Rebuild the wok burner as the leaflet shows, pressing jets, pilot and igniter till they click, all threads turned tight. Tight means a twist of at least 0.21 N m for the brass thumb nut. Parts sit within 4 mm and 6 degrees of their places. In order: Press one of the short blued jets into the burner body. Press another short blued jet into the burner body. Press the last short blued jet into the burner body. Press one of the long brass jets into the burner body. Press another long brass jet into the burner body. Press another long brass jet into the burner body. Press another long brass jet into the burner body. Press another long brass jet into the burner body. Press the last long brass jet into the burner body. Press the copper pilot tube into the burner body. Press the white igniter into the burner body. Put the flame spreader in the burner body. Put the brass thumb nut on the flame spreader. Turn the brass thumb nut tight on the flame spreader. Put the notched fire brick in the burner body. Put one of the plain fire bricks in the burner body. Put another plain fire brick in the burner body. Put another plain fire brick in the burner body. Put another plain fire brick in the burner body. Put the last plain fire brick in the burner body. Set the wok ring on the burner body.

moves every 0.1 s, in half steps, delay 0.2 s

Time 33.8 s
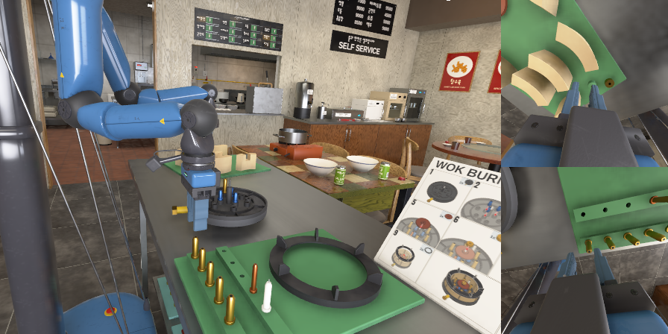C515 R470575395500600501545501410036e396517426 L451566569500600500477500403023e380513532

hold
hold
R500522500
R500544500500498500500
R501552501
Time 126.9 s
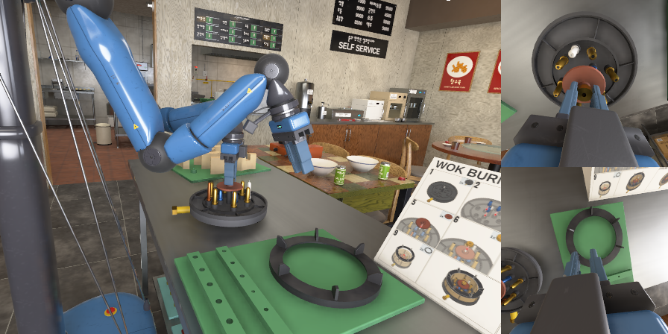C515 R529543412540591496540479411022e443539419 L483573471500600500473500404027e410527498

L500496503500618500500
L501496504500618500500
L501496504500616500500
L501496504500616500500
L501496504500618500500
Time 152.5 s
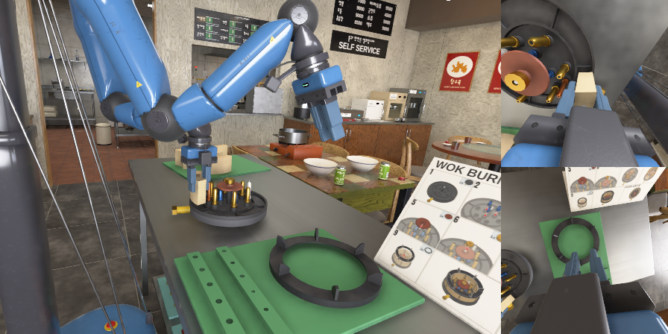C515 R538520395541591496541478411022e452517402 L461576456500600500419500441035e388522490

L506506497501502501500
L509516495
L507518496
L501516499
L500512500
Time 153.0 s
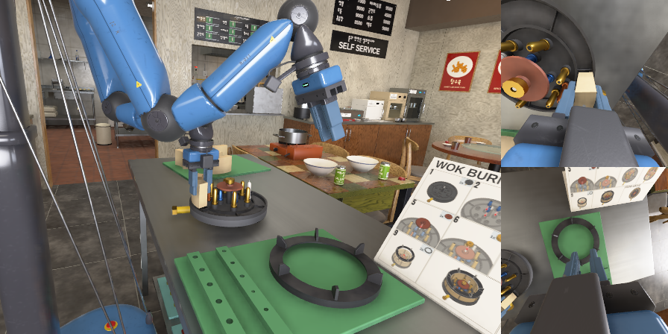C515 R538520395540591496541478411022e452517402 L462579455500600500419500442035e390521489

L499510499
L500504500
L499500501
hold
hold
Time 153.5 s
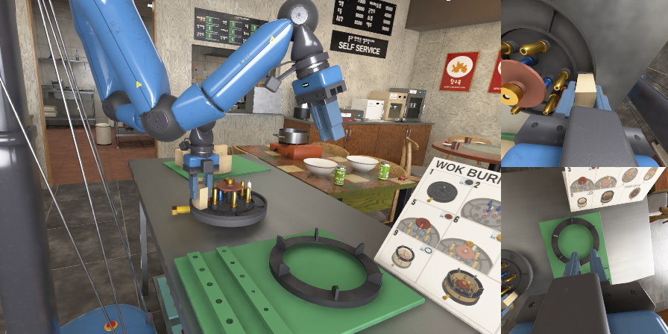C515 R538520395541591496541478411022e452517402 L463581455500600500419500442035e390521489

L500502500500500500510
L500502500500500500507
hold
hold
hold
hold
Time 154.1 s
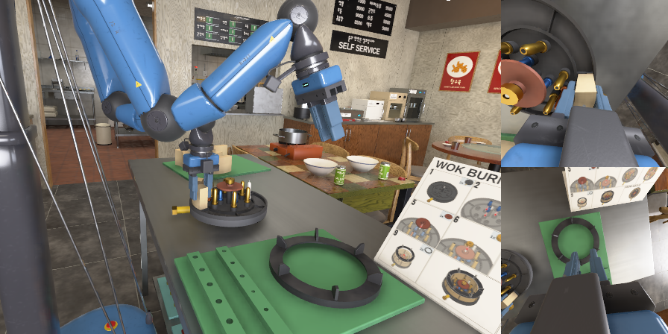C515 R538520395541591496541478411022e452517402 L463582455500600500419500442042e390521489

L497488500
L497468500
L500446503
L500426506500498500500
L496432525500492500500
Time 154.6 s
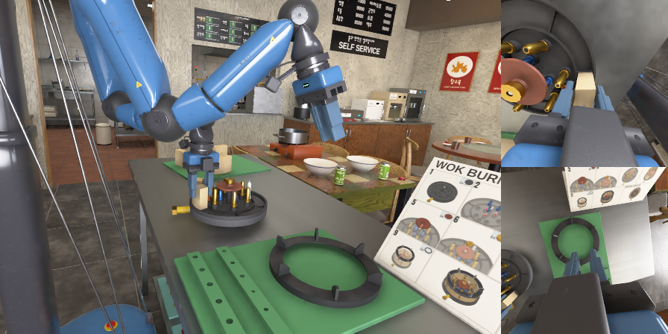C515 R538520395540591497541479411022e452517402 L462578455500600500419500442042e390521489

L494458555501484501500
L489484587500476503510
L487494611499468501500
L485500624500464500500
L484500625503464500500
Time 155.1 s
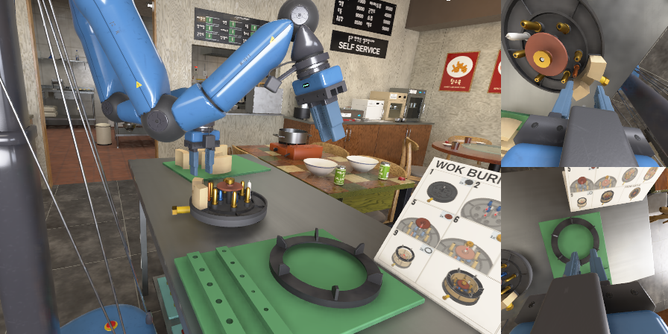C515 R538521394540591497541479411022e452517402 L461565467500600500426500433042e387522493

L484500625503464500500
L487500626501466501500
L487502626501466501500
L487502626503464500500
L487500626503464500500
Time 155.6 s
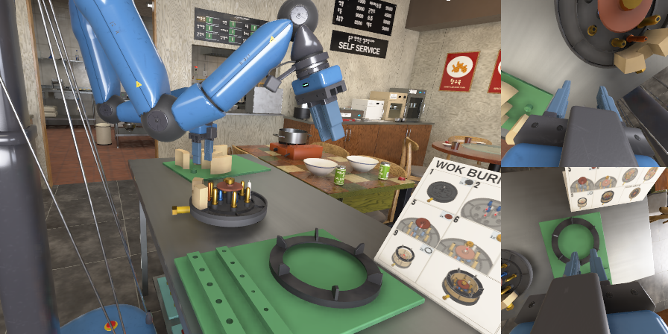C515 R538520395541591497541479411022e452517402 L457565501499600499452499412052e379524501

L485500627501464499500
L485500627501464499500
L485500627501464501500
L488500627501464501500
L488500627503464500500
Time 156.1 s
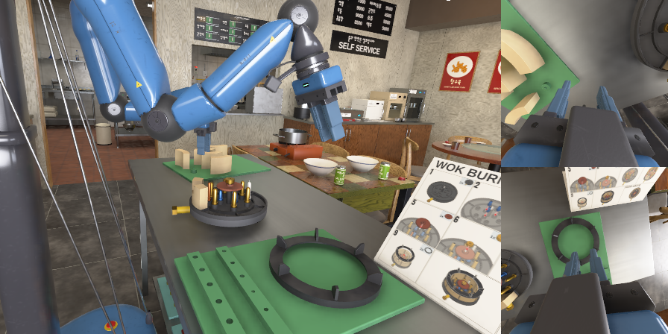C515 R538520395541591497541479411022e452517402 L452565535500600499484499401052e380524507

L487500628503464500500
L485502627503464500500
L487504626503464500500
L487508626501464501500
L487516623501466501500
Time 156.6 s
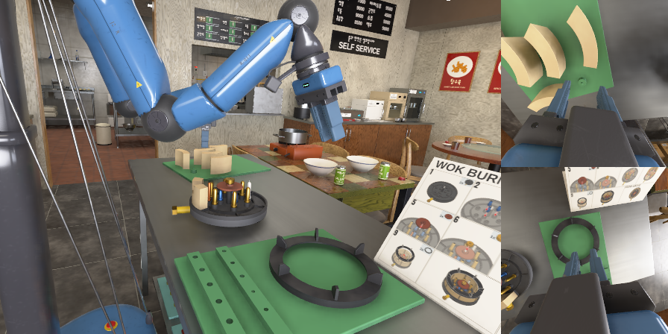C515 R538520395541591497541479411022e452517402 L448565569500600499518499402052e387521520

L487528617503468500500
L492536593501474499500
L496538556501484499500
L498528524503492500500
L498512507
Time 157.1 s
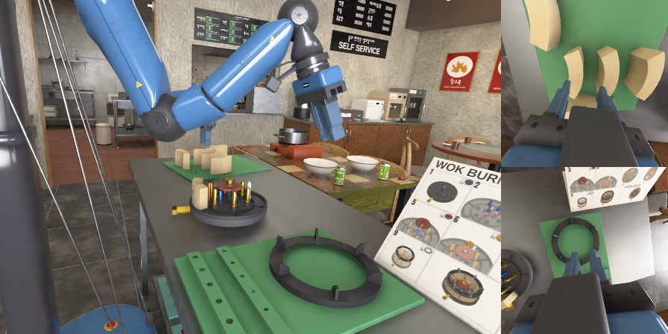C515 R538520395541591497541479411022e452517402 L444571600500600499547499412052e394512539

hold
hold
hold
hold
hold
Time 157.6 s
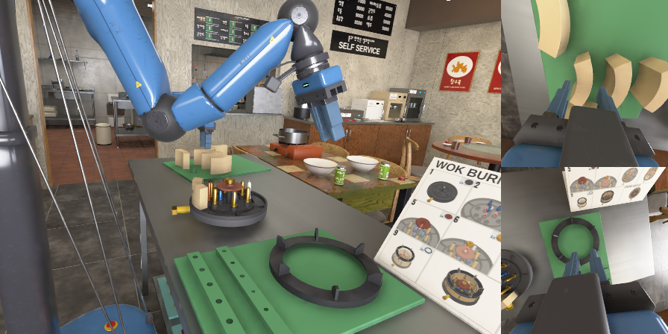C515 R538520394541591497541479411022e452517402 L444575603500600500550500413052e395510541

L501502499
L501502499
hold
hold
L499512501
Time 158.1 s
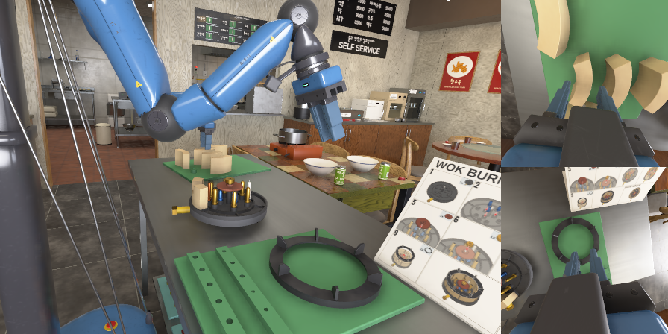C515 R538520395541591496541479411022e452517402 L444576603500600500550500413052e395510541

L499526501
L497530500
L497526500500498497460
L499518499499498499460
L499510499500500500460
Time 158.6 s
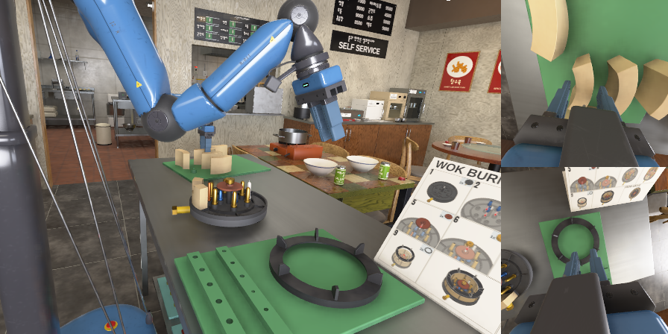C515 R538520395541591496541478411022e452517402 L444581603500600500550500413052e395510541

hold
hold
L500498500500500500463
hold
hold
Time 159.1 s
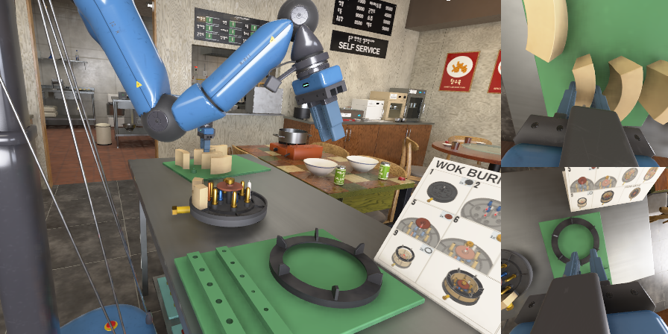C515 R538520395541591496541479411022e452517402 L444583603500600500550500414031e395510541

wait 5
L500498497
hold
hold
hold
L500476500
L500450497500502500500
L503416489501508499500
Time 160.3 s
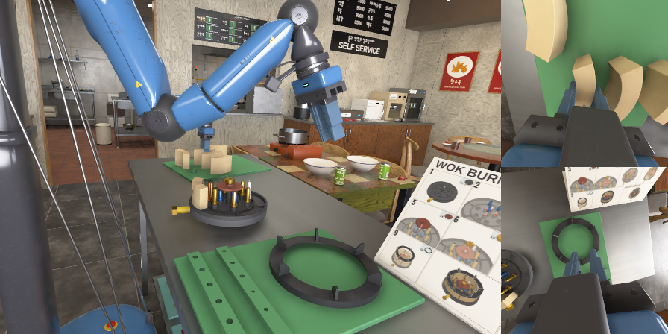C515 R538520395541591496541478411022e452517402 L444583603500600500550500414031e395511541

L504394472500520500500
L507398444500540500500
L512420417500558500500
L515454400500568500500
L518476394500574500500
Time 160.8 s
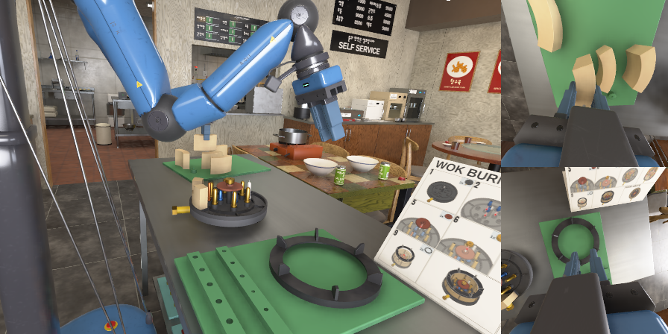C515 R538520395540591496541478411022e452517402 L445562597501600500535500407031e393513536

L518490394501576499500
L518492394504576496500
L517494393506576494500
L517492393507576493500
L518492392504576496500
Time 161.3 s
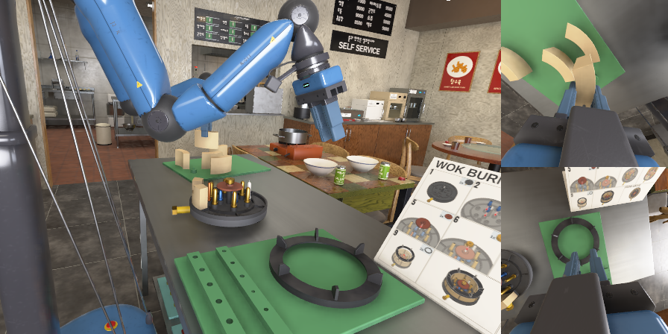C515 R538521395540591496541478411022e452517402 L450555569502600502468502405031e388520521

L518492392503574500500
L520494393504574499500
L518494394506576494500
L517492393504576496500
L518492392504576499500
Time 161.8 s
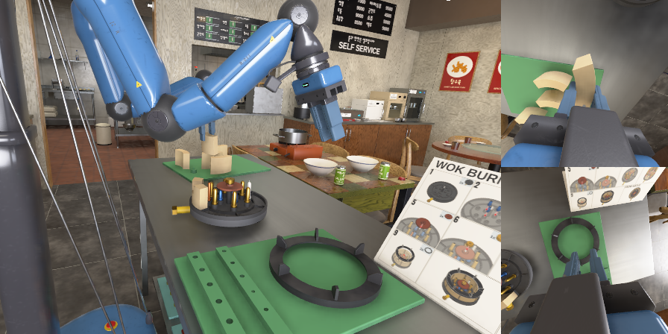C515 R538520395540591496541478411022e452517402 L456554537508600503411509456031e381524507

L517496393504576499500
L516502391503576500500
L516514391501576507500
L516528394502574514500
L514552407502564514500
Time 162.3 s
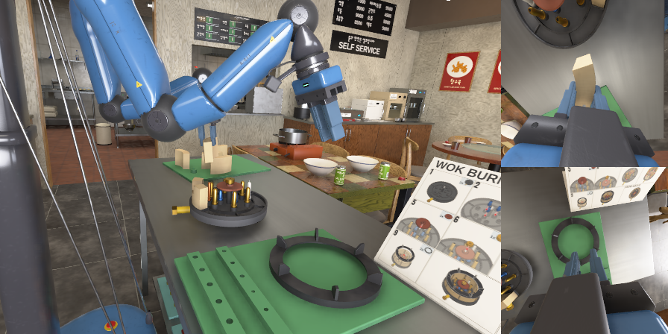C515 R538520395540591496541478411022e452517402 L460553510510599501402510519031e380524503

L510570427501552510500
L505568456498532504500
L502550482499512501500
L499526496
hold
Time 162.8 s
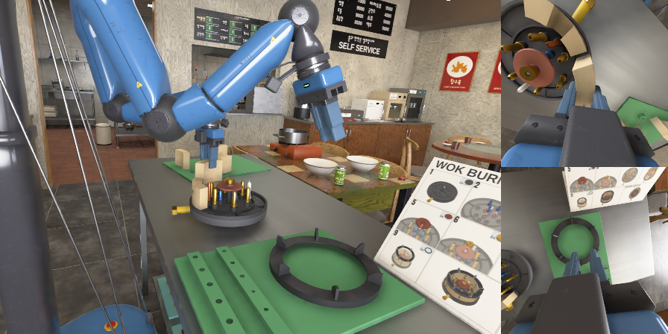C515 R538521394540591496541479411022e452517402 L464570488500600500425500567031e385523498

hold
hold
L503508497
L506518497501500499500
L504520499
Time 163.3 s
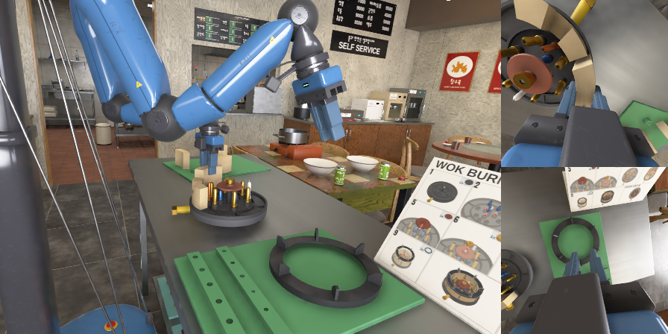C515 R538520395540591496541478411022e452517402 L463572488500600500425500567031e385523498

L501516499
L500512500
L500512500
hold
hold
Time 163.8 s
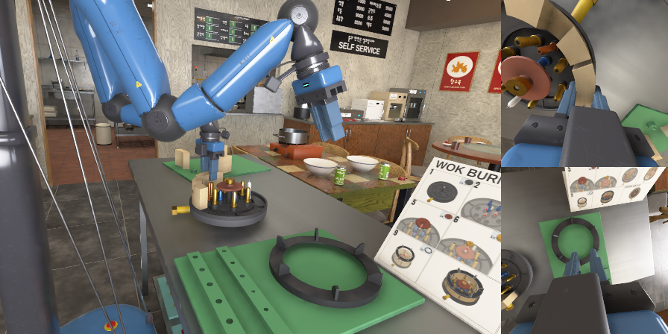C515 R538520395541591496541479411022e452517402 L464577488500600500425500567031e385523498

L500502500499500499510
L500502500499500499507
hold
hold
L500496500
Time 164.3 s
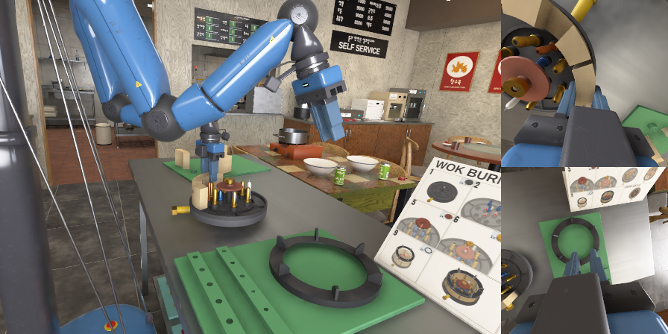C515 R538520395541591497541479411022e452517402 L464578488500600500425500567038e385523498

L499478501
L497460500
L499446501
L496442507500496500500
L486460532501486501500
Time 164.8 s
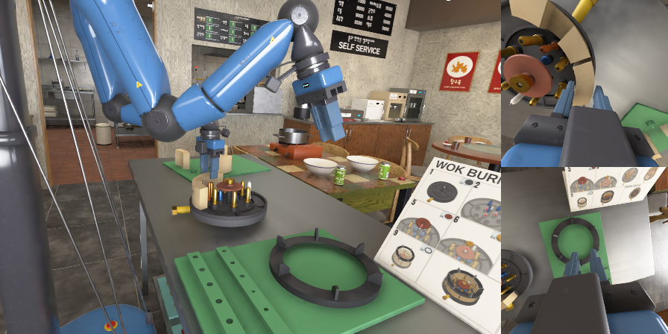C515 R538521395540591496541479411022e452517402 L464574488501600500425501567038e385523498

L473484562501476501514
L462496591500464500500
L453500611500456500500
L449502617500454500500
L450500616500454500500
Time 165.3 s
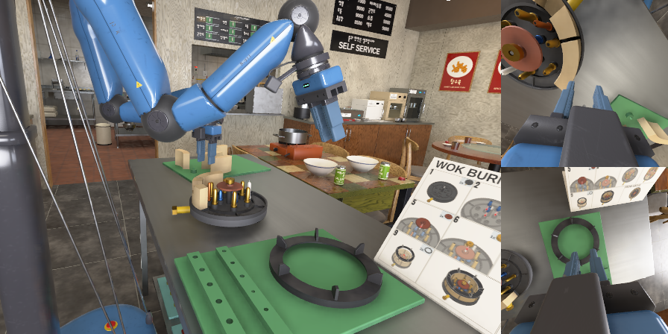C515 R538521394540591497541479411022e452517402 L458565504501600500413501549045e378525502

L450500616501452501500
L452500618501452501500
L452500618501452501500
L452502618501452501500
L450502619501454501500
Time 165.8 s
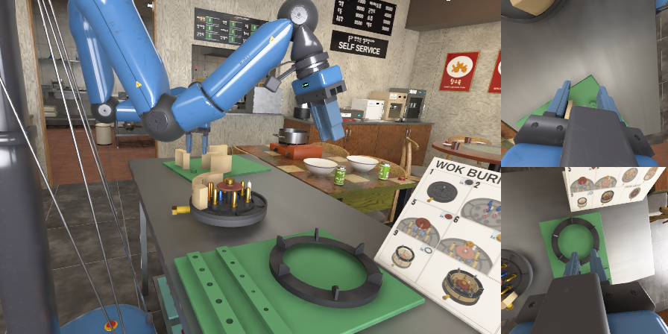C515 R538520395541591497541479411022e452517402 L445565532501600499401501510052e372525505

L450502619501454501500
L450506619503452500500
L452512618503452500500
L453522613501454501500
L458532604501460501500
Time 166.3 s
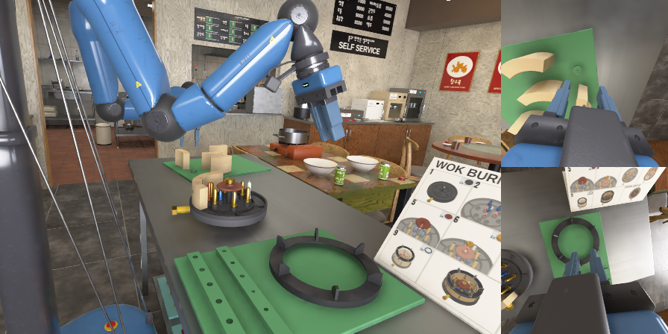C515 R538520395541591497541479411022e452517402 L431566564501600499406500466052e374525511

L471538571501472501500
L483536538501486501500
L494522514503494500500
hold
hold
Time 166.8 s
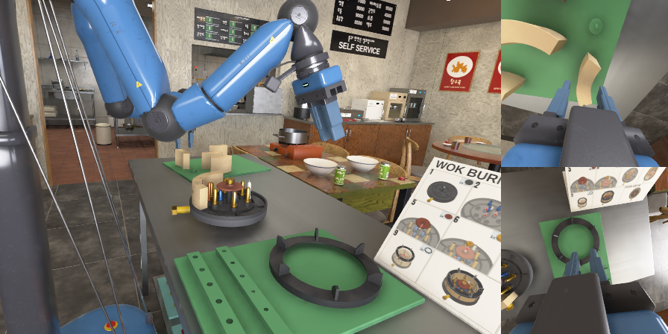C515 R538520395541591496541478411022e452517402 L421574586500600499421500439052e377523521

hold
hold
hold
L500500503
L500500503
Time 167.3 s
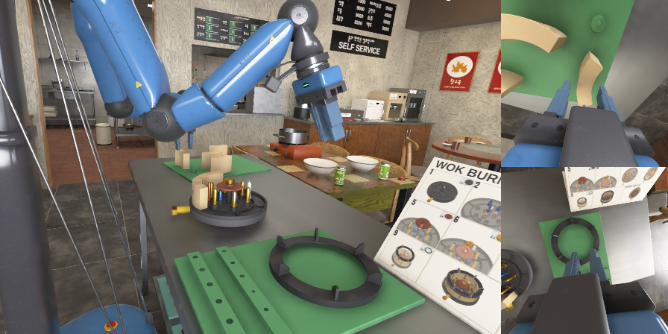C515 R538520395541591497541479411022e452517402 L421575587500600500421500438052e376523520

L501500501
hold
hold
hold
L499512496
L499526493499500501500
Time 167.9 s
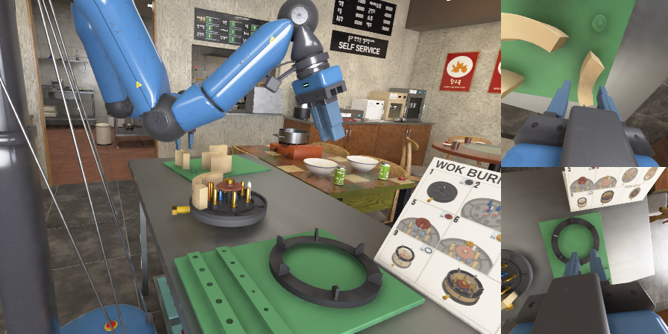C515 R538520395541591497541479411022e452517402 L422575587501600500421501438052e377523521

L497532494
L499528499500500500460
L500520500500500500460
L500510500500500500460
hold
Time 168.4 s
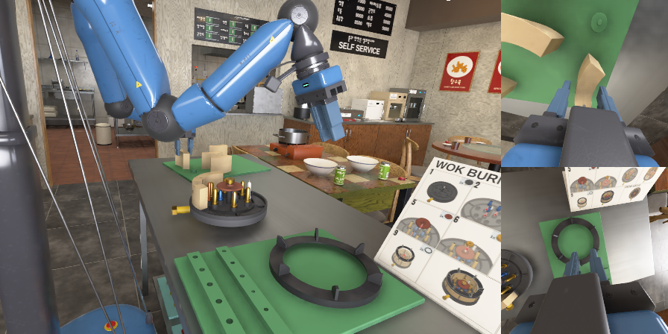C515 R538520395541591496541479411022e452517402 L421582586500600499421500438052e376523520

L500500500500500500461
hold
hold
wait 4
L501480499
L504462493
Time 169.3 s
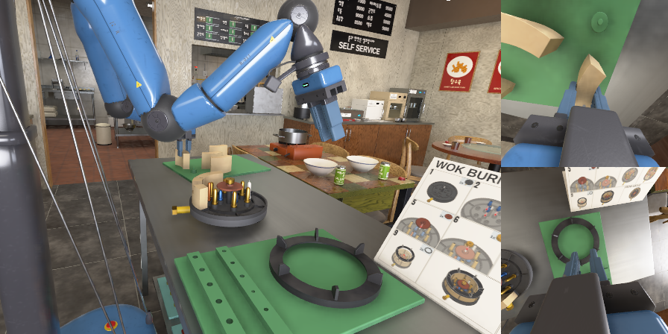C515 R538520395541591496541479411022e452517402 L421583586500600499421499438031e377523520

L524448467501494499500
L544442439500486500500
L560446418500482500500
L568456406500480500500
L572466401500478500500
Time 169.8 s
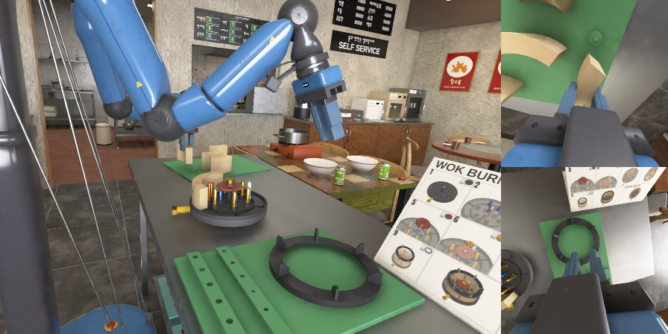C515 R538520395541591496541478411022e452517402 L428572577500600500426500433031e377524516

L573470403500478500500
L572472401497478500500
L572472401497478500500
L575472402499478499500
L573472400500478500500
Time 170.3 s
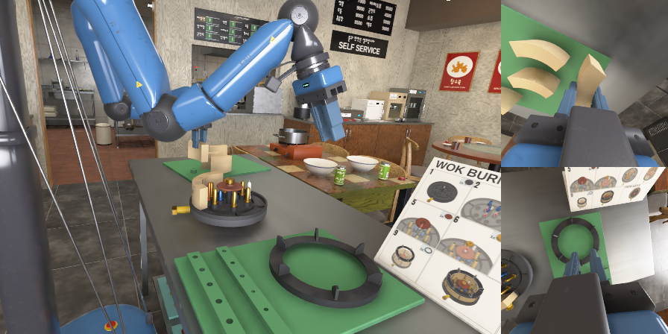C515 R538520395540591496541478411022e452517402 L446564553499600500439500421031e380524512

L573472400500478500500
L573474400499478499500
L575474402499478499500
L575474402499478499500
L573472400499478499500
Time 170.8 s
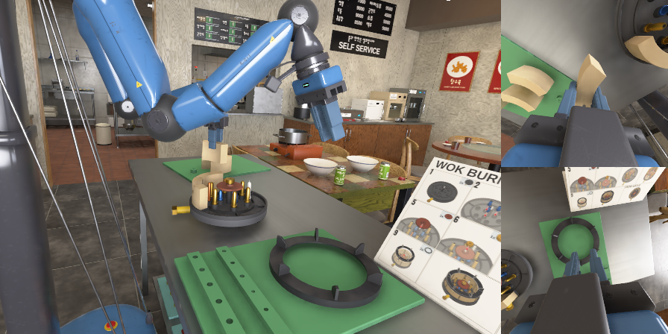C515 R538520395540591496541478411022e452517402 L466558526499600500457500410031e392521508

L570476403500478500500
L560496418500482500500
L544524439499486499500
L526558467499492499500
L510580488
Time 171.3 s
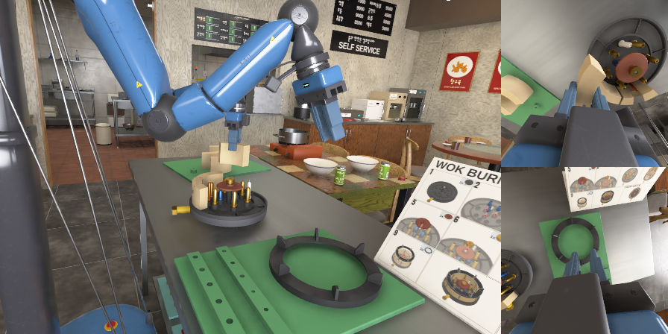C515 R538521395540591496541478411022e452517402 L485554501499600500476500403031e408514501

L501574499
L499552501
L499524501
hold
hold
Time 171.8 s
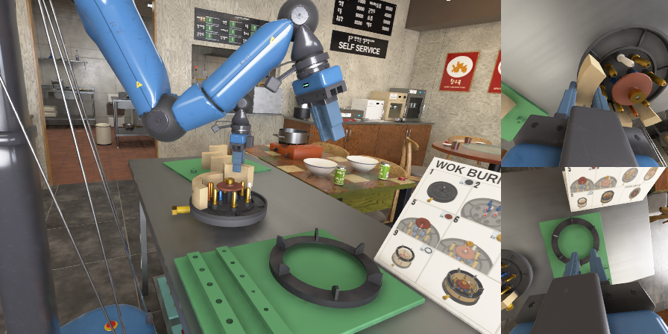C515 R538520395540591496541478411022e452517402 L489571497500600500479500402031e409514499

L500496500
L500498500
L500506497
L502514493
L500516494
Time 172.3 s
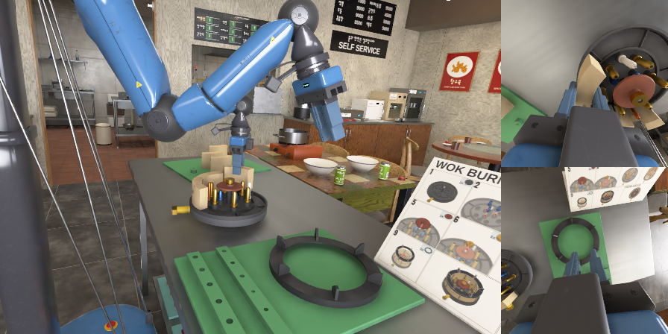C515 R538520395540591496541479411022e452517402 L489573497500600500479500402031e409514499

L500514497
L500512500
L500510500
L500504500
hold
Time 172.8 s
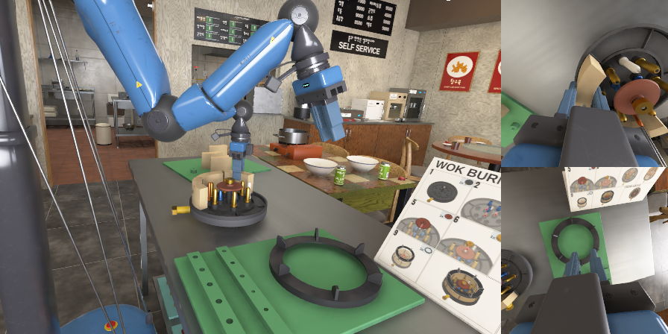C515 R538521395540591496541479411022e452517402 L489578496500600500479500402031e409513499

hold
hold
L500498500
hold
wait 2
L500500500500500500510
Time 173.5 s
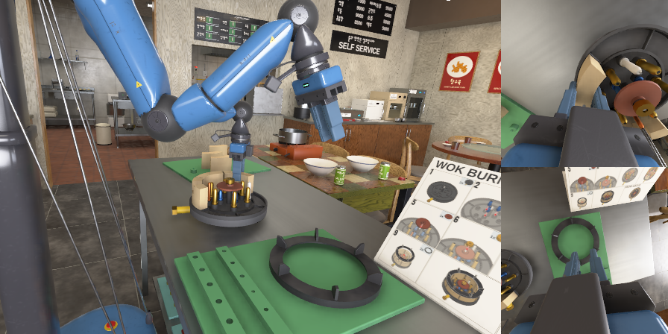C515 R538520395540591496541479411022e452517402 L489578496500600500479500402031e409513499

L500500500500500500507
hold
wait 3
L500498500
L499484499
L499466499
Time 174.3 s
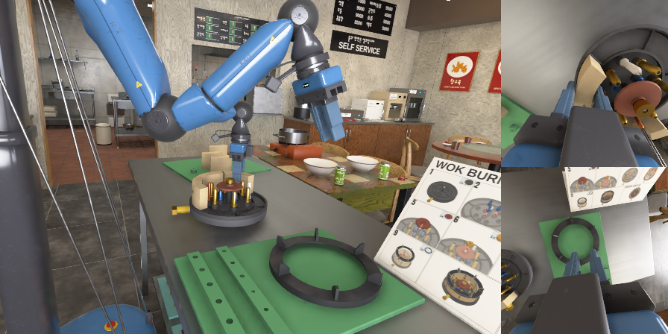C515 R538521395540591496541479411022e452517402 L489578496500600500479500402038e409513499

L497452500500498500500
L497446506
L492460527500490500500
L484480556500480500514
L475494587501472501500
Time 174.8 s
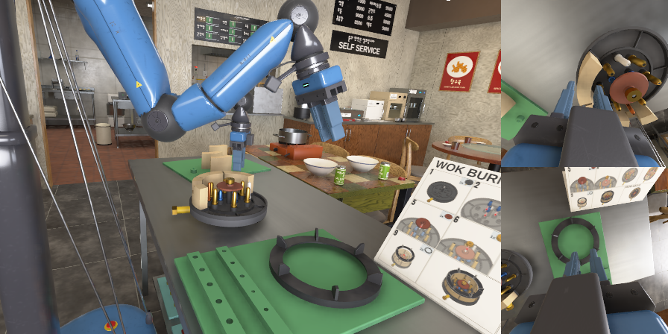C515 R538520395541591497541479411022e452517402 L489567497501600500480500402038e409514499

L469500610501464501500
L467500619500460500500
L467500619500460500500
L466500618500460500500
L466502618500460500500
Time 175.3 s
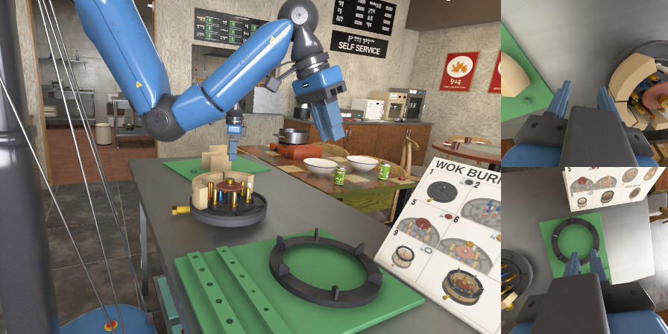C515 R538520395541591497541479411022e452517402 L481566523500600500512500401052e403516507

L466506618501460501500
L469508618501460501500
L470518614501460501500
L470526608501464499500
L477534577501474499500
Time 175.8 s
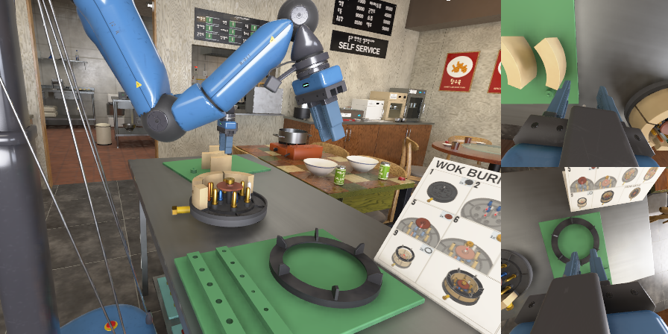C515 R538520395541591497541479411022e452517402 L471568559500600499552500414052e401515521

L488534542501486501500
L495522515501494501500
L500508503
hold
hold
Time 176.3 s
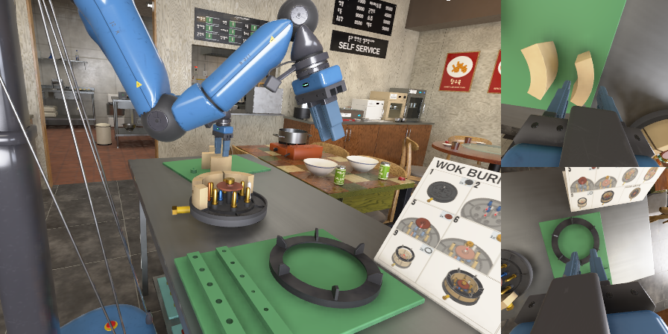C515 R538520395541591496541479411022e452517402 L467575570500600499563500422052e401514526

hold
hold
hold
L497498500
hold
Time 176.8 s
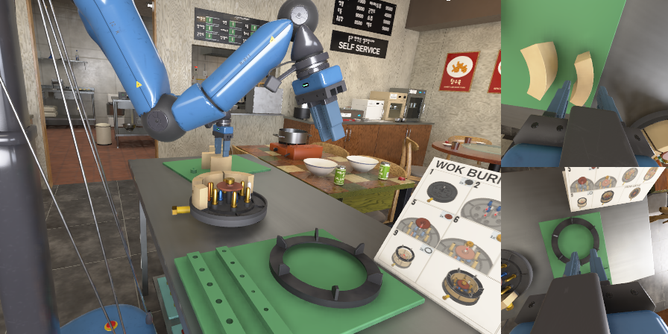C515 R538520395541591496541478411022e452517402 L467575570500600500563500422052e401514526

hold
hold
L500514500
L503528500
L503532500
L501530499501500499460
